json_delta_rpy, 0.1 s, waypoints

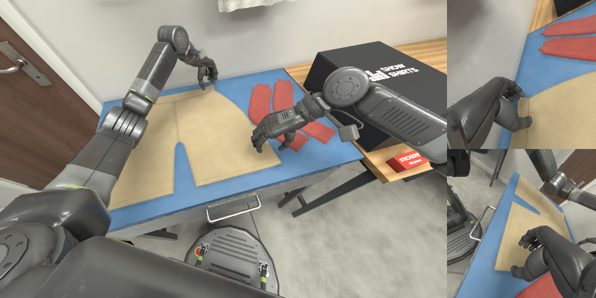R 423 -39 218, 0 0 -100, -26 97 0, 49, tips 15 15 124, 21 78 125, 4 80 125, -12 79 122, -28 81 109. L 701 252 219, 0 0 -100, -91 42 0, 47, tips 15 -16 125, 21 -78 125, 4 -78 125, -12 -79 121, -27 -80 109. Base. Head 15 48. Camera 144 21 603, 52 17 -83, 26 -97 -4

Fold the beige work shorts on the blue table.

{"right": {"position": {"x": 0.3, "y": -0.3, "z": -17.7}, "grip": 0.47, "thumb": {"thumb_x": 0.0, "thumb_y": 1.4, "thumb_z": -0.3}, "index": {"index_x": 0.0, "index_y": -0.6, "index_z": -0.3}, "middle": {"middle_x": 0.0, "middle_y": -1.6, "middle_z": 0.3}, "ring": {"ring_x": 0.0, "ring_y": -0.3, "ring_z": 0.0}, "little": {"little_x": 0.0, "little_y": -1.0, "little_z": 0.0}}, "left": {"position": {"x": 1.0, "y": 0.2, "z": -18.0}, "rotation": {"roll": 0.1, "pitch": 0.0, "yaw": 0.0}, "thumb": {"thumb_x": -0.5, "thumb_y": -0.5, "thumb_z": -0.2}, "index": {"index_x": 0.0, "index_y": 0.7, "index_z": 0.2}, "middle": {"middle_x": 0.0, "middle_y": 0.2, "middle_z": 0.0}, "ring": {"ring_x": 0.0, "ring_y": 0.2, "ring_z": 0.0}, "little": {"little_x": 0.1, "little_y": 0.2, "little_z": 0.0}}, "head": {"pan": -0.3, "tilt": -0.4}}
